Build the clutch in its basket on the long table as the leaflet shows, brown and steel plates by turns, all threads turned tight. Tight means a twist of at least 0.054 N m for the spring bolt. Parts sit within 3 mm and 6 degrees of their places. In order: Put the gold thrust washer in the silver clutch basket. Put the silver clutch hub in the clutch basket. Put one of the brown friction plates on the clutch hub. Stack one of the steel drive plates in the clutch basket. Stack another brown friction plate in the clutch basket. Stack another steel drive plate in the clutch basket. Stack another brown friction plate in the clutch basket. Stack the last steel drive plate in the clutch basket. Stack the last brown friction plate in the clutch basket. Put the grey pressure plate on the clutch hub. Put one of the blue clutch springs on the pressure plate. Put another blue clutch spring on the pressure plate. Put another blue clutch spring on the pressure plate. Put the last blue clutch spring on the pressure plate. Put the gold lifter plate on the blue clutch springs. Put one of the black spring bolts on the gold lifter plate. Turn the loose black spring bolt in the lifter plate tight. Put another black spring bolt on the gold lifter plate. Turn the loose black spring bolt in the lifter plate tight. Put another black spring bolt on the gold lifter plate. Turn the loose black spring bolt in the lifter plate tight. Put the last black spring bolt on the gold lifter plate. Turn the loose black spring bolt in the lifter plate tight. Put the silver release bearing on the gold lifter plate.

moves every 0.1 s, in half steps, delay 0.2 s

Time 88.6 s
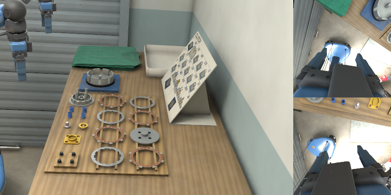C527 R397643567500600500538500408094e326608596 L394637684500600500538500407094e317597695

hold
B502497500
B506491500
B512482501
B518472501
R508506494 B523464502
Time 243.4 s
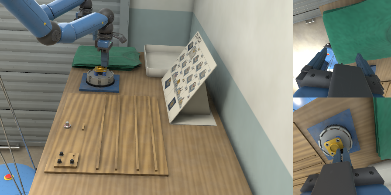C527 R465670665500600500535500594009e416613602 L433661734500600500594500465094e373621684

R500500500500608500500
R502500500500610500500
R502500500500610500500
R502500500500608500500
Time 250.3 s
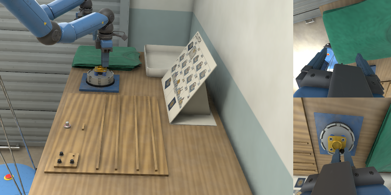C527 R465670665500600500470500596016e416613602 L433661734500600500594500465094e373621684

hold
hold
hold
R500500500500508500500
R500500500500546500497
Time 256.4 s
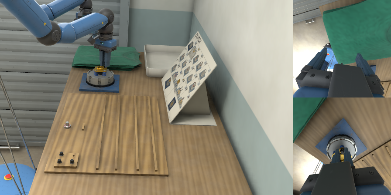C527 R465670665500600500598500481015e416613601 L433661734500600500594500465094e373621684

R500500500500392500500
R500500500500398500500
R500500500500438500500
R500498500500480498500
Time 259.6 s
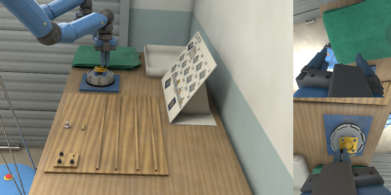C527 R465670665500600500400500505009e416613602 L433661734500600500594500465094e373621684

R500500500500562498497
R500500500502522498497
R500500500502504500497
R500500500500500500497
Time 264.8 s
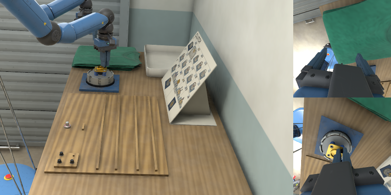C527 R465670665500600500589500545009e416613602 L433661734500600500594500465094e373621684

R500500500500604500497
R500500500500606500497
R500500500500606500500
R500500500500606500500
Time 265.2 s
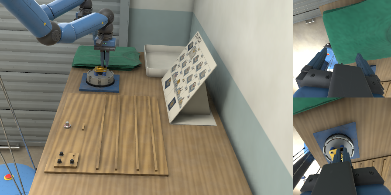C527 R465670665500600500597500477009e416613602 L433661734500600500594500465094e373621684

R500500500500606500500
R500500500500606500500
R500500500500606500500
R502500500500606500500
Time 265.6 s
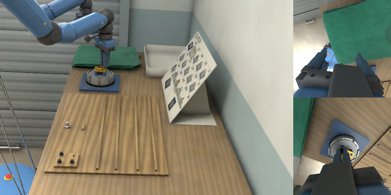C527 R465670665500600500541500409009e416613602 L433661734500600500594500465094e373621684

R502500500500606500500
R502500500500606500500
R500500500500606500500
R500500500500604498500
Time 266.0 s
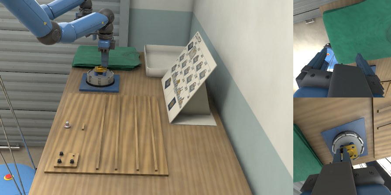C527 R465670665500600500471499404009e416613602 L433661734500600500594500465094e373621684

R500500500500604498500
R500500500500606500500
R502500500500606500500
R502500498500606498500
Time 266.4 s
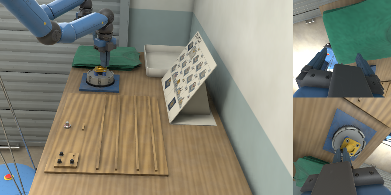C527 R465670665500600500411500455009e416613602 L433661734500600500594500465094e373621684

R500500498500606498500
R500500500500582500500
R500500500500540500500
hold
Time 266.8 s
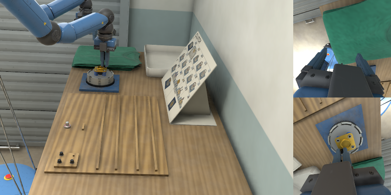C527 R465670665500600500404500529010e416613602 L433661734500600500594500465094e373621684

hold
R500500500500500500510
hold
hold
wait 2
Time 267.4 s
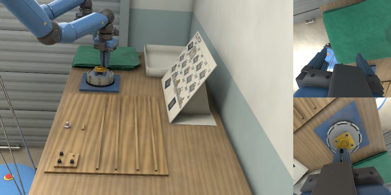C527 R465670665500600500405500530010e416613602 L433661734500600500594500465094e373621684

hold
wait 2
R500488500
R498476494500496500500
R496474462500470500500
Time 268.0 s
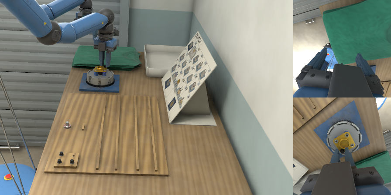C527 R465668665500600500405500530020e416613602 L433661734500600500594500465094e373621684

R490480425500444500500
R487492405500432500500
R487502397500426500500
R485506395500422500500
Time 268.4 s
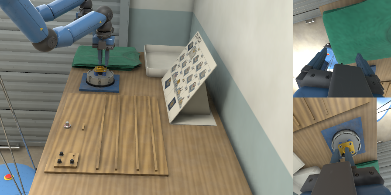C527 R463665651500600500400500495020e411620592 L433661734500600500594500465094e373621684

R485508395498422500500
R485508395498424500500
R485508395498424502500
R485508395498424502500
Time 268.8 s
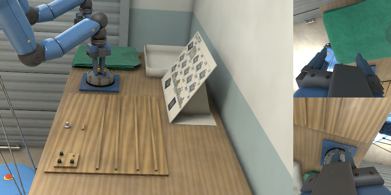C527 R460666628501600501420501440020e402628576 L433661734500600500594500465094e373621684

R487508395500424500500
R487506395500424500500
R485506395498424500500
R485508395498424500500
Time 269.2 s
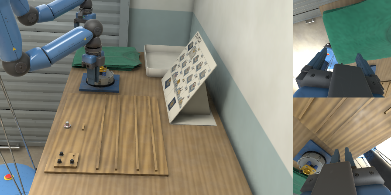C527 R457668605500600501466501406020e392632564 L433661734500600500594500465094e373621684

R487508395498424500500
R487508397498424500500
R487508397498424500500
R487506395498424500500
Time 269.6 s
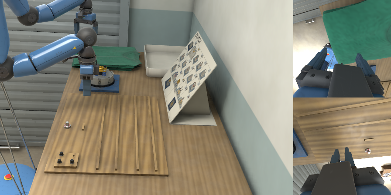C527 R454670579500600501531501405020e382633557 L433661734500600500594500465094e373621684

R487506395498422500500
R487508395498424500500
R487508395498424498500
R487508395498424498500
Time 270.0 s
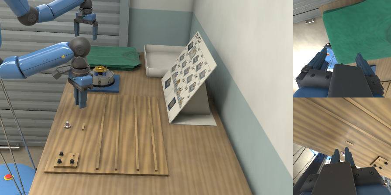C527 R451671559500600501574501432020e374633556 L433661734500600500594500465094e373621684

R487508395498424500500
R486508393498424500500
R488508393498424500500
R488508393498424500500
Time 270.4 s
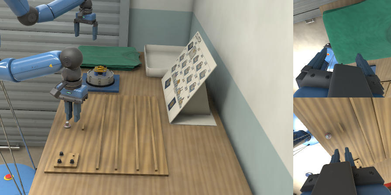C527 R448673536500600501599500484020e374633559 L433661734500600500594500465094e373621684

R487510397498424500500
R489518407496430500500
R492524423496442500500
R494528456498466500500
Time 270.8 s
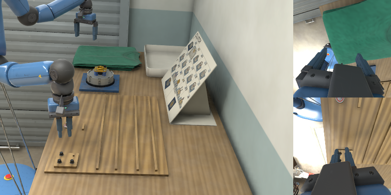C527 R445675514500600501592499540020e380633557 L433661734500600500594500465094e373621684

R499526484498488500500
R500516498
hold
hold
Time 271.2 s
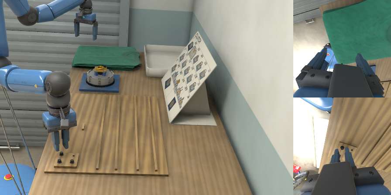C527 R444680509500600500584500554020e381633556 L433661734500600500594500465094e373621684

hold
R500512500
R500524500
R500524500
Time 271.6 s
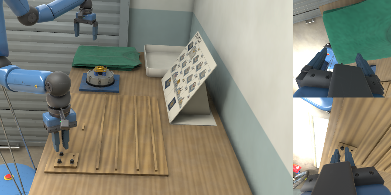C527 R444682509500600500584500553020e381633556 L433661734500600500594500465094e373621684

R500516500
R500508500
hold
hold
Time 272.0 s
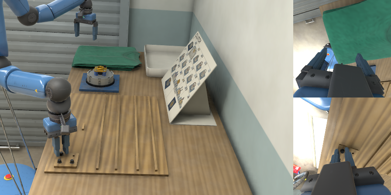C527 R444686509500600500585500553020e380633557 L433661734500600500594500465094e373621684

hold
R500500500500500500480
hold
hold
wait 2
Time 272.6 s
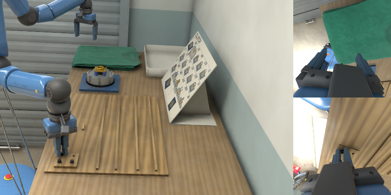C527 R444686509500600500585500553009e380633557 L433661734500600500594500465094e373621684

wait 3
R500476500
R500454506500498500500
R502454536500488500500
R504464570502476500500
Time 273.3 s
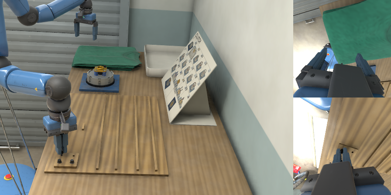C527 R445679510500600499584500555009e381633556 L433661734500600500594500465094e373621684

R507474593502472500500
R507482602500470500500
R509488605500468500500
R509490605502468500500
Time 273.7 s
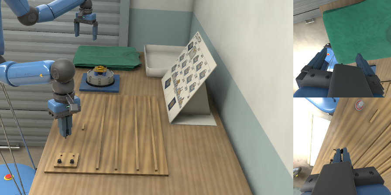C527 R446674528500600499572501570009e374633559 L433661734500600500594500465094e373621684

R507490604502470500500
R509490605502470500500
R508490607502468500500
R508490607502468500500
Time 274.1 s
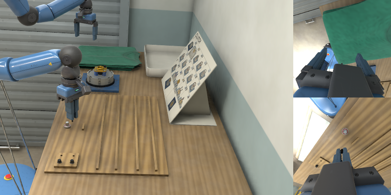C527 R448672551500600499553501585009e370633557 L433661734500600500594500465094e373621684

R508490607502470500500
R509490605502470502500
R509488605502468502500
R508488607502468500500
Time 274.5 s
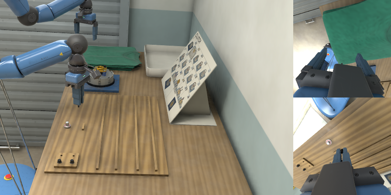C527 R450669577500600499528501596009e375633555 L433661734500600500594500465094e373621684

R508490607502470500500
R508490607502470500500
R508490607502468500500
R510492607502468500500
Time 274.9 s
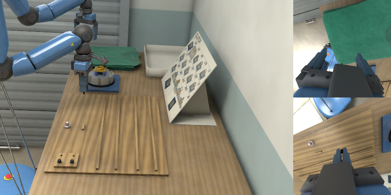C527 R451667601500600499505501600009e386633559 L433661734500600500594500465094e373621684

R510490607502470500500
R509486605502470500500
R509486605502468500500
R508486607500468500500
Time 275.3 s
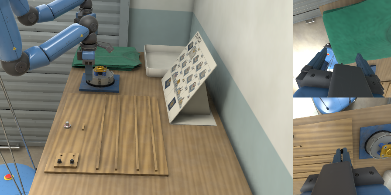C527 R453665621500600500484500599009e396631571 L433661734500600500594500465094e373621684

R508488607500470500500
R509492603502470500500
R507502593502472500500
R506512576502476500500
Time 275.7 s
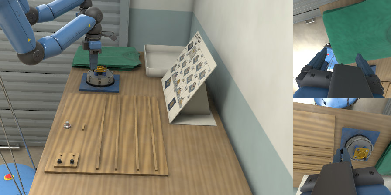C527 R455663644500600499461501592009e405625586 L433661734500600500594500465094e373621684

R504518544502486500500
R501520512
R500512498
R500504498
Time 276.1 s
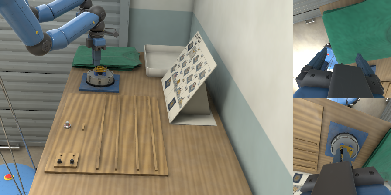C527 R456667655500600500451500587009e408621593 L433661734500600500594500465094e373621684

hold
hold
R500502500
R500506498
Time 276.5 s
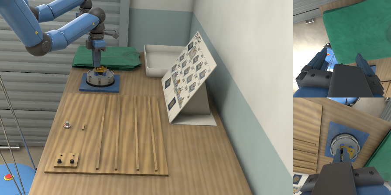C527 R456667655500600500451500587009e408621592 L433661734500600500594500465094e373621684

R500510498
R500510498
R500508500
R500508500
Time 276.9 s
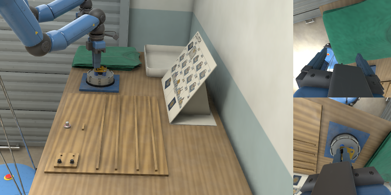C527 R456669655500600500451500587009e408621592 L433661734500600500594500465094e373621684

R500506500
hold
R500502500
hold
hold
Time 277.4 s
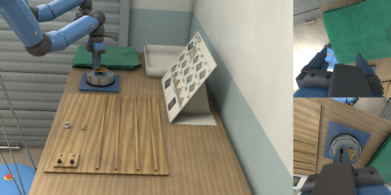C527 R456670655500600500451500587009e408622592 L433661734500600500594500465094e373621684

R500502500500546500500
R500502500500592500500
R500502500500608500500
R500502500500610500500
R500502500500610500500
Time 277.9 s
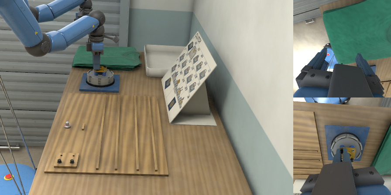C527 R456670655500600500493500600009e408622592 L433661734500600500594500465094e373621684

R500502500500610500500
R500502500500610500500
R500502500500612500500
R500502500500610500500
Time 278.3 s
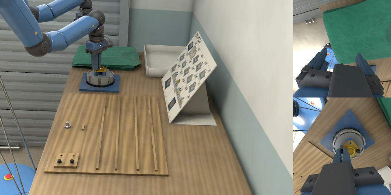C527 R456670655500600500569500572009e408622592 L433661734500600500594500465094e373621684

R500500500500610500500
R500500498500610500500
R500500498500610500500
R500500500500610500500
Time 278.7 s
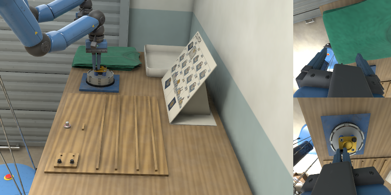C527 R456670655500600500599500486009e408622592 L433661734500600500594500465094e373621684

R500500500500610500500
R500500500502608500500
R500500500502608500500
R500500500500610500500
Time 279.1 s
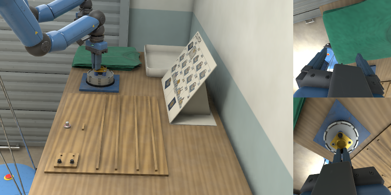C527 R456670655500600500556500417009e408622592 L433661734500600500594500465094e373621684

R500500500500608500500
R500500500500608500500
R500500500500610500500
R500500500500610500500
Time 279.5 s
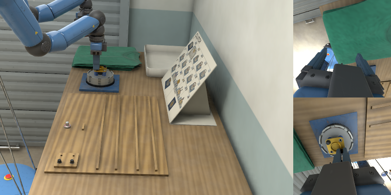C527 R456670655500600500486500401009e408621592 L433661734500600500594500465094e373621684

R500500500500608500500
R500500498500608500500
R500500498500608500500
R500498500500610500500
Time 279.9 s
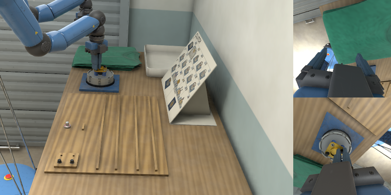C527 R456670655500600500412500453009e408622592 L433661734500600500594500465094e373621684

R500498500498602500500
R500498500498564500500
hold
hold
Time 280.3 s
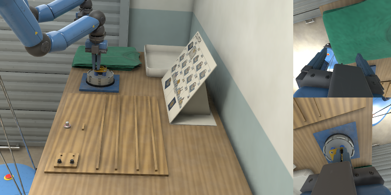C527 R456670655500600500401500517009e408621592 L433661734500600500594500465094e373621684

R500500498500500500500
R500500498500500500510
R500500500500500500507
hold
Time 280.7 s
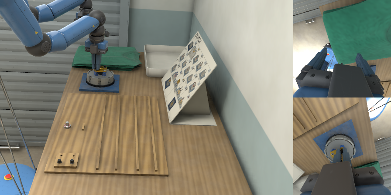C527 R456670655500600500402500521009e408622592 L433661734500600500594500465094e373621684

hold
hold
hold
R500498500500492500500
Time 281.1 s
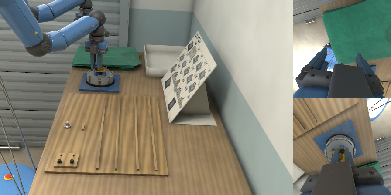C527 R456670655500600500402500521016e408621592 L433661734500600500594500465094e373621684

R500498498500456500500
R500500498500416500500
R498500500500398500500
R498500500500396500500
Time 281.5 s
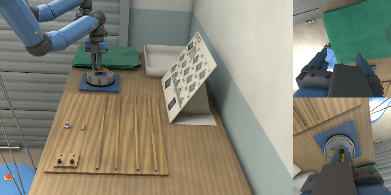C527 R456670655500600500400500498016e408621592 L433661734500600500594500465094e373621684

R500500500500396500500
R500500500500396500500
R500498500500396500500
R500498500500394500500
